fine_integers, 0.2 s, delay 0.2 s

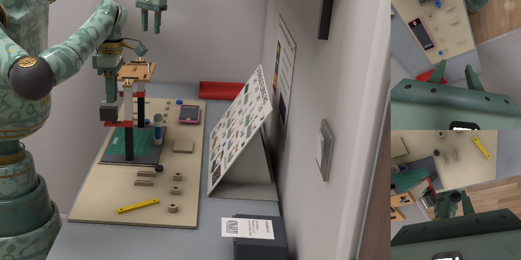R 394 -216 256, 1 -1 -100, -1 -100 1, 24. L 424 393 302, 0 0 -100, -82 57 1, 46. Base. Camera 655 -1549 741, -3 92 -39, 100 5 4
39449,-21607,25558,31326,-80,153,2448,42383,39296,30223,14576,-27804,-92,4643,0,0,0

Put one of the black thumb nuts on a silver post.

39878,-14578,31806,30968,5095,174,0,42367,39287,30213,14573,-27800,-77,4643,-1,10,1
